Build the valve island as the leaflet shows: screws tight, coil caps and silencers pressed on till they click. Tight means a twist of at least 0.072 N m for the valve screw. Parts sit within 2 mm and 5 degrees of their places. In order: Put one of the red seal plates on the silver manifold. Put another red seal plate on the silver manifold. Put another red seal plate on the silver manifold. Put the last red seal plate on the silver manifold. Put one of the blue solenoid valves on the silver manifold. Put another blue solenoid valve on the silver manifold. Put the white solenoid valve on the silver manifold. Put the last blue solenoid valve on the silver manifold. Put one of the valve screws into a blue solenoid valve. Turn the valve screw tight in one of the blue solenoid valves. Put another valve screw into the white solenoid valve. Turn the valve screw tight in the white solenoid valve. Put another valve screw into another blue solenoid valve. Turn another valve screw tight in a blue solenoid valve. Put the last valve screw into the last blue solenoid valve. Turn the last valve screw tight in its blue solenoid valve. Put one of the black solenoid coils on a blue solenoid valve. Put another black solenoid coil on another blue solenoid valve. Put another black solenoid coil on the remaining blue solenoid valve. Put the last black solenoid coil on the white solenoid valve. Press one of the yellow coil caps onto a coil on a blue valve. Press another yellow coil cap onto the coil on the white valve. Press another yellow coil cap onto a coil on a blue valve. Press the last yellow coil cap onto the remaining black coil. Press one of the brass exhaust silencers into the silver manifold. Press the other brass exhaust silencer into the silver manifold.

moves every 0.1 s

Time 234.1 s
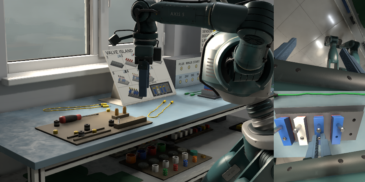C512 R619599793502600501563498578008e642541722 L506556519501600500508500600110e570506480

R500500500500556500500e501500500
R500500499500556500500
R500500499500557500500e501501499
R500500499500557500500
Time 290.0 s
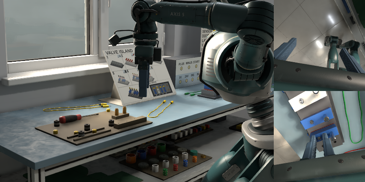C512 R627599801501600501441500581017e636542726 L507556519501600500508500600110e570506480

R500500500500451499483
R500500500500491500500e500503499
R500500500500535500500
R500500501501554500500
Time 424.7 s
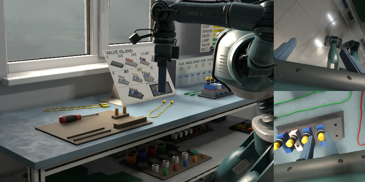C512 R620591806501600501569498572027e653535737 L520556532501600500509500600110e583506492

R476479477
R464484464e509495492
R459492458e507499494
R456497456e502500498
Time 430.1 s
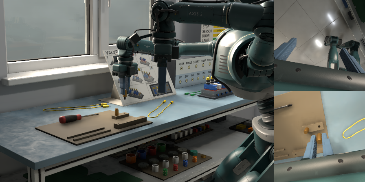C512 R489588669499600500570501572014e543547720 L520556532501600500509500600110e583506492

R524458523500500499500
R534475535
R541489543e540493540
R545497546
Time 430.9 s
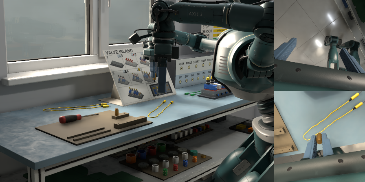C512 R522578703499600500570501572014e580541748 L520556532501600500509500600110e583506493

R545501547
R545501545
R545501545500499499500
R545501546
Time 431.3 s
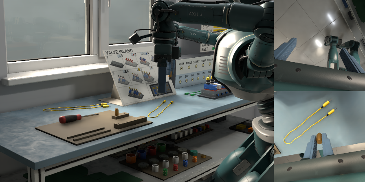C512 R544578726500600500569500572014e610539753 L520556532501600500509500600110e583506493

R545500546
R545500546
R544501545
R544501545
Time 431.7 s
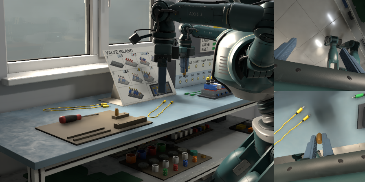C512 R564578747500600500569500572014e636535747 L520556532501600500509500600110e583506493

R545500545e538499481
R545500545
R545500546
R544501545
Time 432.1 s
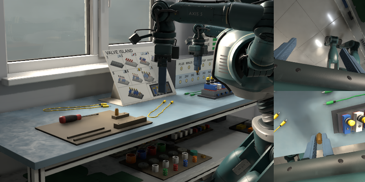C512 R581578765501600500569500572014e650534739 L520556532501600500509500600110e583506492

R544500545e516501488
R544500545e509503493
R544500546e505501496
R544500546e501499499
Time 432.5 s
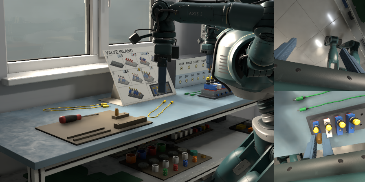C512 R603578788501600500569500572014e655535735 L520556532501600500509500600110e583506492

R544501545e496498503
R544503545e491498507
R542505545502500499500e486499511
R539515542e483502512
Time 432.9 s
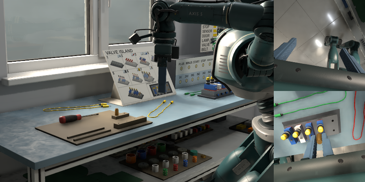C512 R622580808501600500569499572014e652534738 L520556532501600500509500600110e583506492

R532527535e481507513
R518536521e488514508
R504540507
R498531501
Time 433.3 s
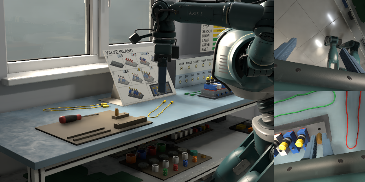C512 R629596815502600501569498572014e646539742 L520556532501600500509500600110e583506492

R498518500
R499508500
hold
hold
hold
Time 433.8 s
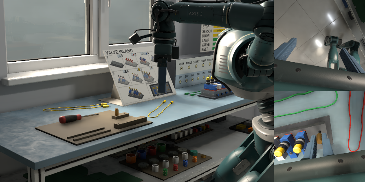C512 R629599815501600501569498572014e646541742 L520556532501600500509500600110e583506492

R499500501
R499502502
R500504501500501500500
R500505501
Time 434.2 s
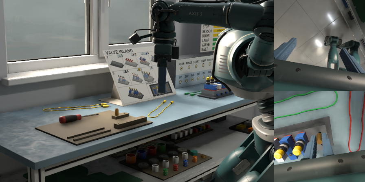C512 R629600816501600501569498572014e646541742 L520556532501600500509500600110e583506492

R500505500
R500505500
R500505500
R499506500
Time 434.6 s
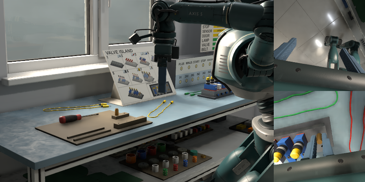C512 R629602816502600501570498572014e645542742 L520556532501600500509500600110e583506492

R499505500
R499504500
R499505500
R499505500
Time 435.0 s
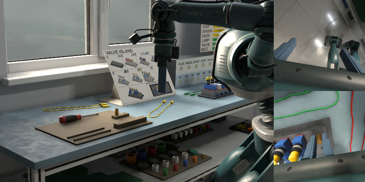C512 R629604816502600501570498572014e645542742 L520556532501600500509500600110e583506492

R499506500
R499508500
R499509500
hold
R499507500
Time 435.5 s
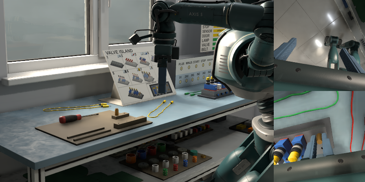C512 R629604816502600502570498572014e645542742 L520557532501600500509500600110e583506492

R499505500
R499503500
R499500500
R499498500
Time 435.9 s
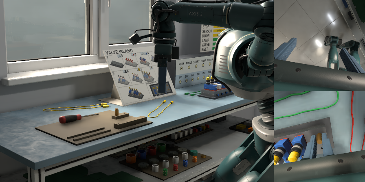C512 R629604816501600501570498572014e645542742 L520556532501600500509500600110e583506492

hold
hold
R500499500
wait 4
R500500500
hold
hold
hold
R500500500500500500511
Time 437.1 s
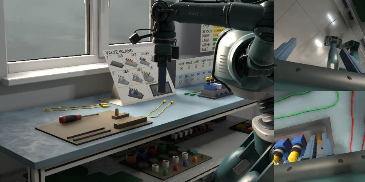C512 R629604816501600501570498572014e645542742 L520556532501600500509500600110e583506492

hold
hold
hold
R500495500
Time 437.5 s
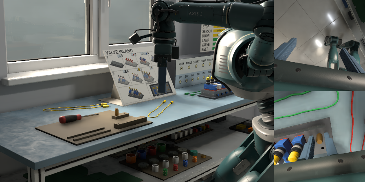C512 R629604816501600501570498572025e645542742 L520556532501600500509500600110e583506492

R500481500
R497467497
R489459489
R479460478e516487489
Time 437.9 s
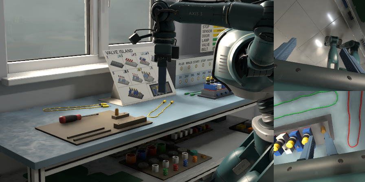C512 R626589813502600502570498572025e648537741 L520556532501600500509500600110e583506492

R467474466e518494488
R458488458499500501500e518498486
R455496454e512499491
R453499453e507500494
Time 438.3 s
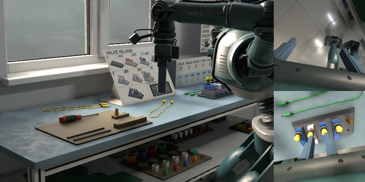C512 R608584794501600502570498572025e655535735 L520556532501600500509500600110e583506492

R453500453e502500498
R454500452e498502502
R454500453e493501506
R454501453e487500510
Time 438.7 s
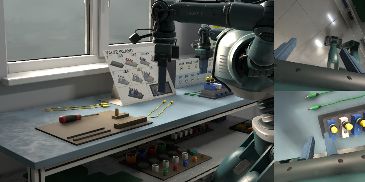C512 R588584773501600502570498572025e654535736 L520556532501600500509500600110e583506492

R453501452e483502513
R453500453499500500500e476503517
R453500453e471501519
R454500454e464502520
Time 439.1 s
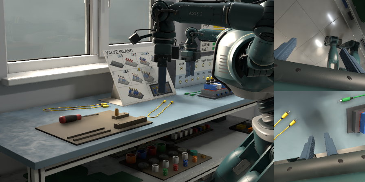C512 R568584752501600501570498572025e644535743 L520556532501600500509500600110e583506492

R454500453e459503520
R455499454e453505519
R455500454
R455500454499500501503
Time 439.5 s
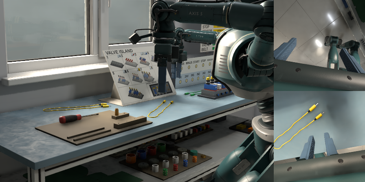C512 R548584731501600501570499572025e623537751 L520556532501600500509500600110e583506492

R455500453
R454500453
R454500454500500500500
R455500454
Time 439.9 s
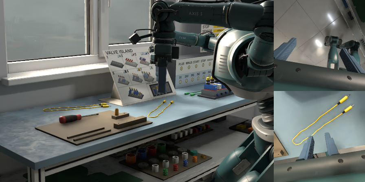C512 R530584712500600500570499572028e593540752 L520556532501600500509500600110e583506492

R455500454e436503483
R455500454
R454499454
R455500454
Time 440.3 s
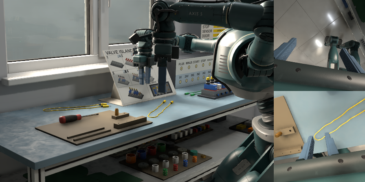C512 R508584689501600500570499572028e565542741 L520556532501600500509500600110e583506492

R455500454
R455501454
R455504454
R457511457
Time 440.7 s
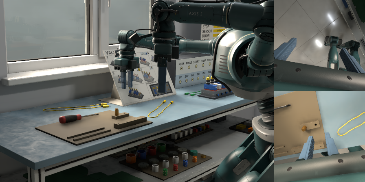C512 R491585670501600500570499572028e544542722 L520556532501600500509500600110e583506492

R465526466
R476538478500499502500
R488538491
R496530499
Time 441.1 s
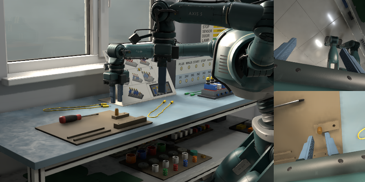C512 R480598659500600500569500572028e537547709 L520556532501600500509500600110e583506492

R500516502
R500505502
hold
hold
R500509501500501500500
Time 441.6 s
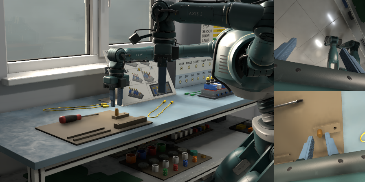C512 R480603659499600500569501572028e537549709 L520556532501600500509500600110e583506492

R501517500
R501518500
R500513500
R500507500
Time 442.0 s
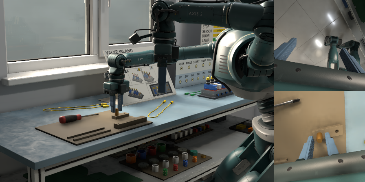C512 R480609659500600500570501572028e537552709 L520556532501600500509500600110e583506492

hold
hold
R500500501500500500472
hold
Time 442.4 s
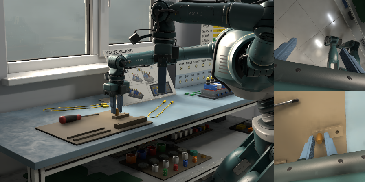C512 R480610660500600500570501572021e537553709 L520556532501600500509500600110e583506492

R500500500
hold
hold
hold
R500485500
